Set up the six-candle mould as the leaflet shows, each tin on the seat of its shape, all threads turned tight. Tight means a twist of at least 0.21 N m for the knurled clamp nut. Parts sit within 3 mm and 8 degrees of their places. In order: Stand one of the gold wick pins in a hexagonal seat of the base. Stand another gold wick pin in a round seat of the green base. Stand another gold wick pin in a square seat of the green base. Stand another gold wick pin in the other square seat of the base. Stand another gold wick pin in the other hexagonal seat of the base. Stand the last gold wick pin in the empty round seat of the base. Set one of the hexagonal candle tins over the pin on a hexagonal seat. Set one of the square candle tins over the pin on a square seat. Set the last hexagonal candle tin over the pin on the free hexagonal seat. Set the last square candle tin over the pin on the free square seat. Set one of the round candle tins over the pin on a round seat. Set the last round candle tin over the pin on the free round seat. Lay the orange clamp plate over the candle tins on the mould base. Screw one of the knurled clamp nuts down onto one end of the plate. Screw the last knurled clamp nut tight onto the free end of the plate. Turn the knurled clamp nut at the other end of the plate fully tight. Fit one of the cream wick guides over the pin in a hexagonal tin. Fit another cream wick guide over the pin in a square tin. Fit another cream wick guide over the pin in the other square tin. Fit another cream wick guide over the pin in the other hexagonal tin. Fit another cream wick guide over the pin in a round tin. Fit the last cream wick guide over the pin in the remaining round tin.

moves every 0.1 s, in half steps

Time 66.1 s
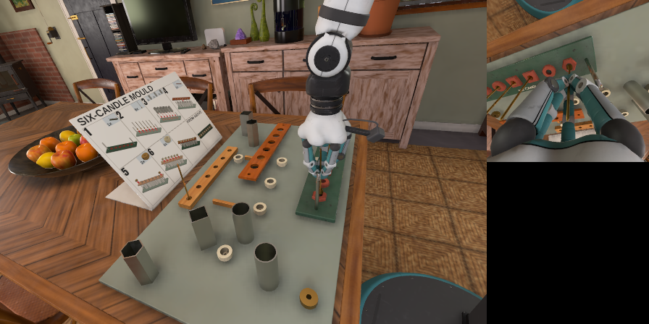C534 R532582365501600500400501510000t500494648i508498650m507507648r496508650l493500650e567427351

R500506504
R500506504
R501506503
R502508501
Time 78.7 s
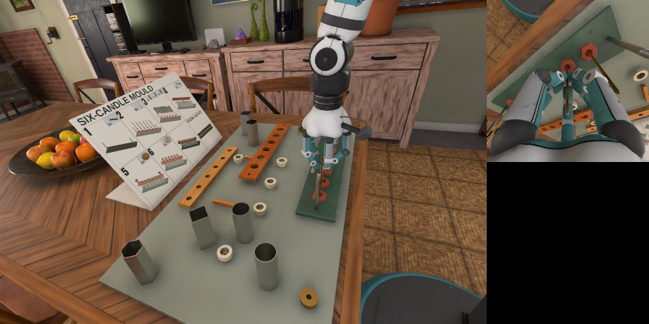C534 R536586378500600500408500540016t500484647i514495646m510513648r491512647l484495647e568429360

R502498501m500501499
R504478502
R504454500
R503432499
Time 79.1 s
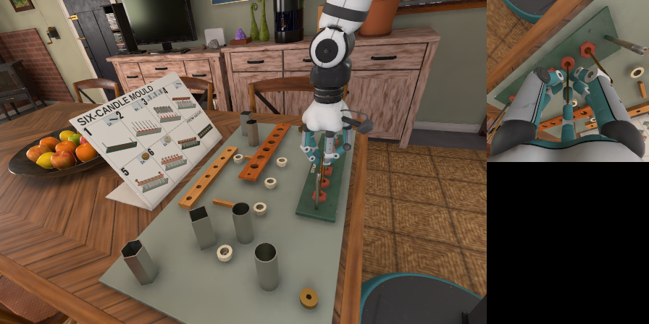C534 R536580378500600500408500540018t500483647i516495646m510514647r490514647l484494647e572426357

R503422499
R502430501
R502448501
R502474501
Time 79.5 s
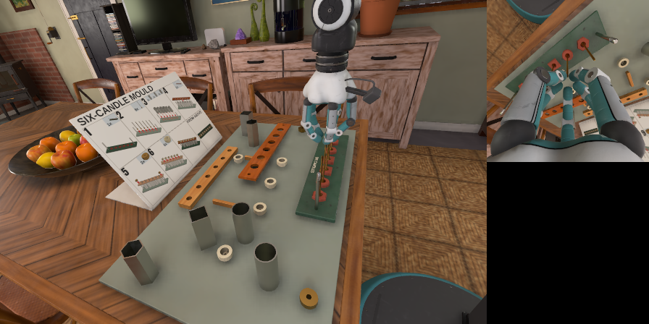C534 R536565378500600500408500540018t500483647i516495646m510514647r490514647l484494647e584418350

hold
R502500501
hold
Ri501500501
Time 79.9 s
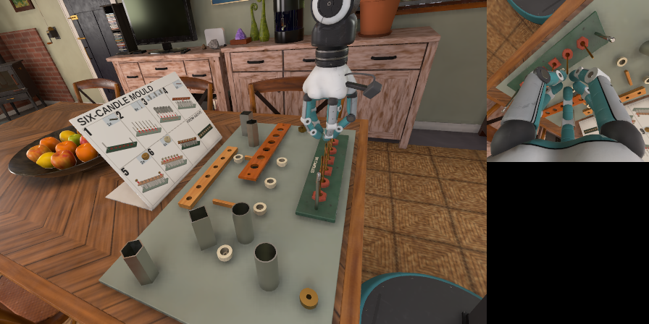C534 R536564378500600500408500540018t500483647i516495646m510514647r490514647l484494647e585417350

Rt500490504i513496505m506508504r494509504l487496505
Rt500466507i542486508m520527507r480528507l453485507
Rt500449505i577475494m530541505r468544504l423476494
Rt500443496i580474480m536549496r467546498l423475481
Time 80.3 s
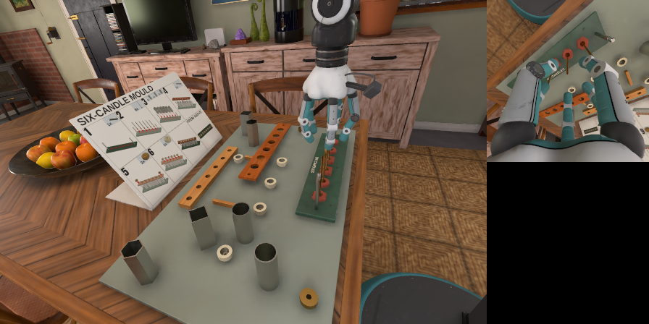C534 R536564378500600500408500540077t500452654i555482655m526536654r473537654l443481655e585417350

Rt500459493i551483480m527536493r474536493l445482476
Rt500476493i523493486
Ri509497493l489496490
Ri509497493l496499496
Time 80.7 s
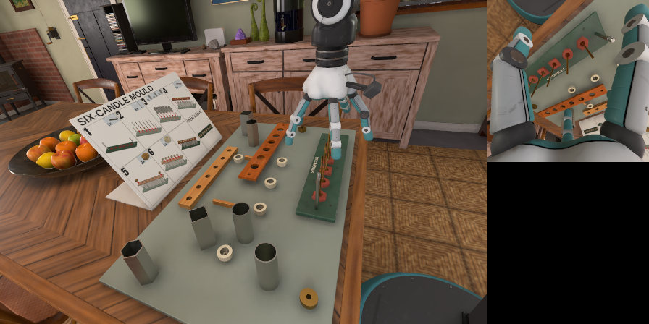C534 R536564378500600500408500540158t500411647i605466636m552571648r449571648l391464633e585417350

Rl496499496
R500500504t500508501m499499500r501499500l496499496
R487494523500496500500t500512501m497496500r503496500
R476490544500492500500t500513500m495494500r505493500
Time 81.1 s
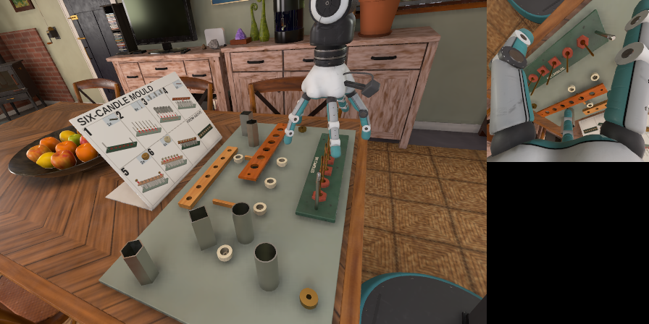C534 R535564380500600500408500538156t500416647i611464631m552570647r449571647l391464632e584418351

R462500566500488500500t500509499m494492499r506492499
R451512580500486500500t500506499m494492499r506492499
R446518587500486500500t500505500m494492500r506492500
R446518587502484501500t500504500m494492500r506491500
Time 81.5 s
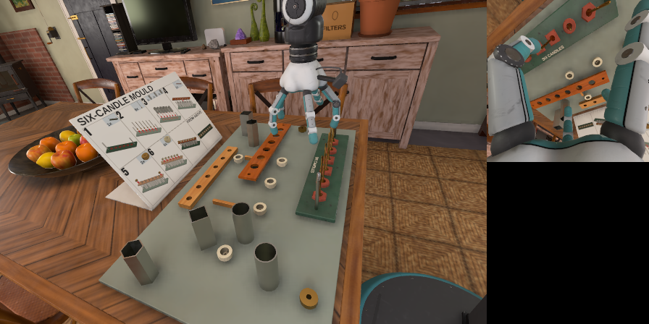C534 R524565396500600499404501529132t500427646i611464631m544560647r457561647l391464632e577424359

R448516586502484501500t500505500m493491500r506491500
R448516586502484501500t500506500m493491500r506491500
R448516586502484501500t500507500m493491500r506491500
R447518585502484501500t500507500m493491500r507490500
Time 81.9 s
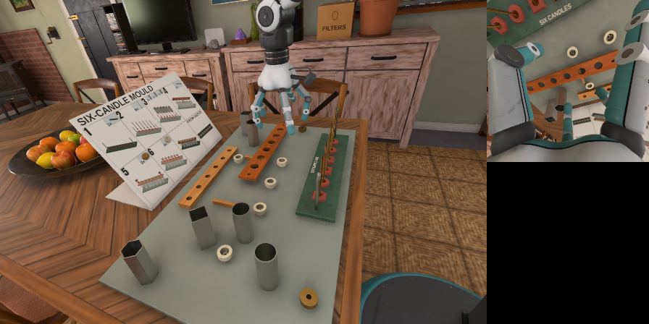C534 R512568414501600500401501517110t500434647i611464631m536550647r464550647l391464632e568434370

R447516585502486501500t500507500m493490500r507490500
R447516585502486501500t500508500m493490500r507491500
R447516585501484503500t500508500m493490500r507491500
R450518582499486502500t500508500m493490500r507491500
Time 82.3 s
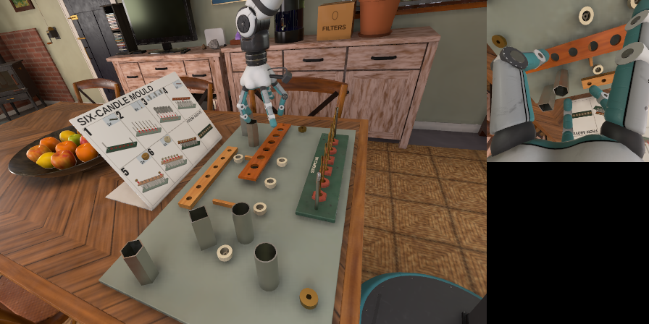C534 R502571431501600500400501507089t500442647i611464631m529540647r471540647l391464632e561448380

R459518566500488500500t500509500m493491500r507490500
R472518546502492501500t500510500m497496500r503496500
R487510523504496502500t500511500m497496500r503496500
Rt500511500
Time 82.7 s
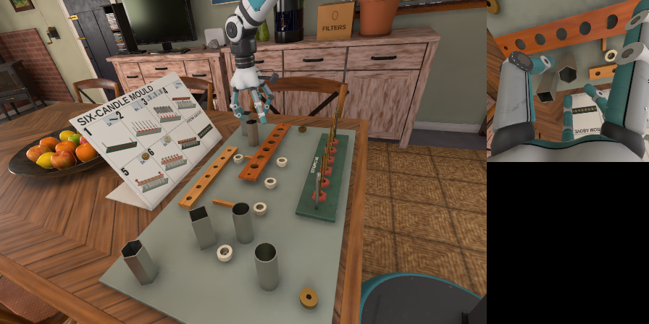C534 R493575444501600500400501499065t500455647i611464631m522531647r478531647l391464632e557459386

Rt500501499m498497499r502497499l497499497
Rt500502499i499500501m498497499r503496499l499500499
Rt500503500i502500498m501500500r500499500l497499497
Rt500503501m501501501
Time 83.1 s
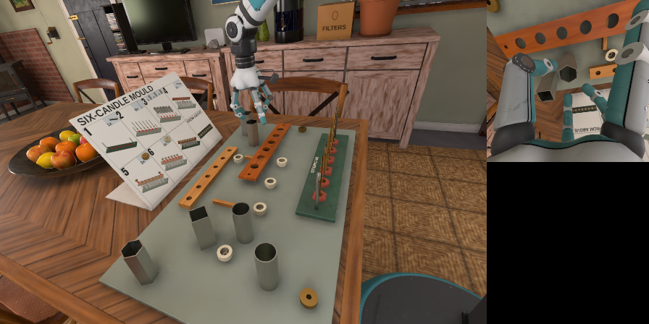C534 R493575444500600500400500499057t500459646i611464631m520528646r480528646l391465633e557459385

Rt500503501
Rt500501500i501499498m499499500r501499500
R502506501t500502500i503498497m500500499r500501500l498499498
R502524501m500500499
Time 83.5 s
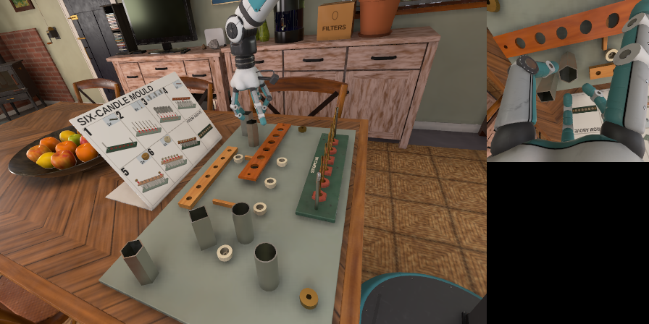C534 R493576444500600500400500499055t500463647i610464632m521528646r480528646l391465633e557459385

R500542500t500502500i503499497m499498500r501499500l496499496
R500550500t500504500m498498501r502497500l496499496
R500546500t500503499m499498500r502497499l497499497
R503526499t500501500m499500500r500499500l496499496
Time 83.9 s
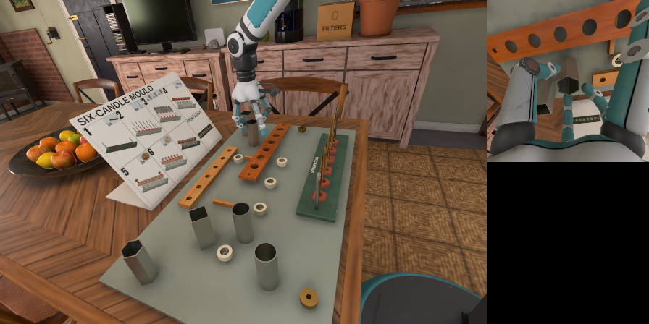C534 R493586444500600500400500499050t500467646i612463629m520527647r481526646l391465633e555465387

Rt500501500m499499500r501499500
R503500499t500505499i498501502m497496499r502497499l498499498
Rt500503500i501500500m498497500r502498500l496499497
Rt500504500m497496500r502497500
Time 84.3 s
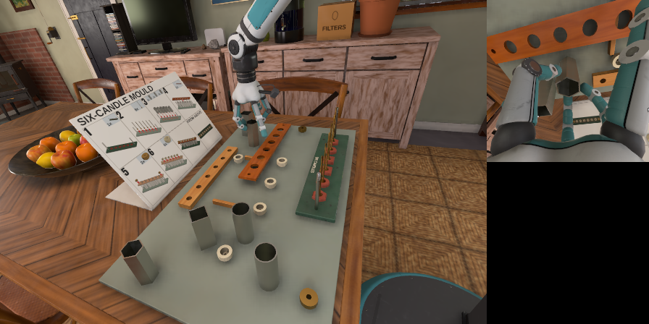C534 R493586444500600500400500499044t500470646i612464630m518524646r482524646l390464632e555465387

Rt500503501r502498501
Rt500504500m497496500r502497500
Rt500504500m497496500r503496500
Rt500501500m500499500r500499500
Rt500503498i500500499m498498498r502498498l501500501
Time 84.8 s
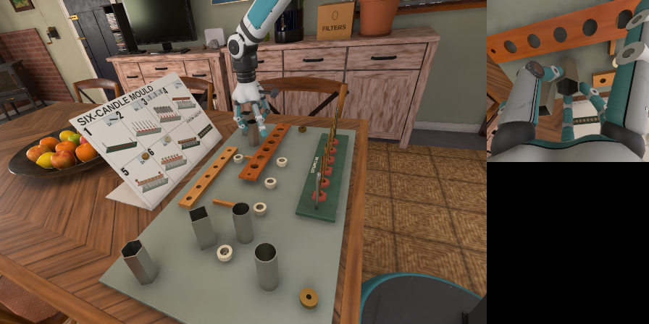C534 R493586444500600500400500499038t500473647i612464630m516522647r484522647l387464629e555465387

Rt500507497i498501502m496495497r504495497l505501504
Rt500509496i495502505m495494497r505494497l506502505
Ri494502505m495494497l506502505
Ri493502505l506502505
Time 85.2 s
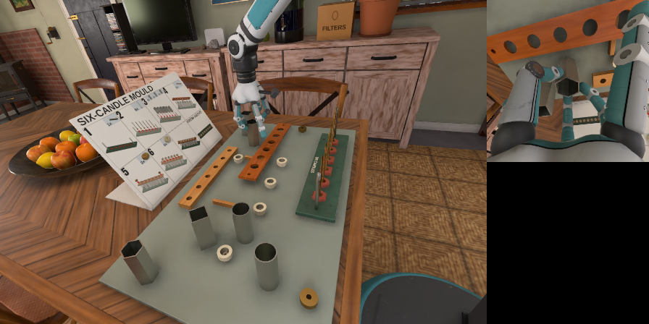C534 R493586444500600500400500499037t500474646i607465635m516521646r484522646l393465634e555465387

Ri494502504r505494497l506502505
Ri494502504l506502504
R501494498i493502504l506502504
R501466498i493502504l507502504
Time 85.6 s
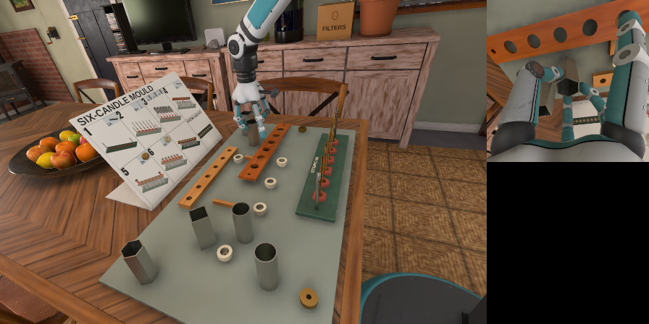C534 R493586444500600500400500499037t500474646i600468639m516521646r484522646l399467639e555465387

R502434501i493502504l507502504
R502410501i494502503l507502504
R503400499i495502502l506502503
R505398498
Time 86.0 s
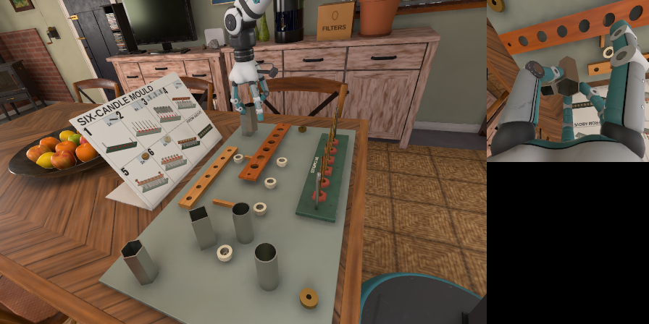C534 R493568444500600501400500499037t500474646i591470644m516521646r484522646l408470644e559455384

R514400496498502499500i498501501l503501502
R534410491498506499500
R559424484500510500500
R581448478500514500500
